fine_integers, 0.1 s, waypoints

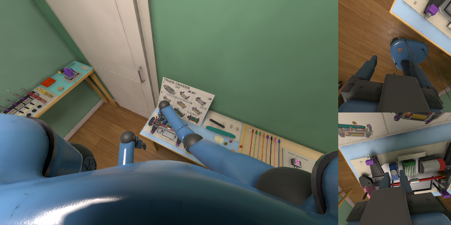R 499 84 876, 0 0 -100, -34 -94 0, 28. L 255 250 904, 0 0 -100, 0 -100 0, 94. Base. Camera 96 8 1727, 49 5 -87, 11 -99 0
49940,8401,87579,-30914,5486,-20,2773,25539,25011,90361,31414,0,16,9400,0,0,0

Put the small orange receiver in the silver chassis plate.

49973,7304,89250,-30872,5466,-62,2773,25516,24933,90372,31417,1,20,9400,14,80,2
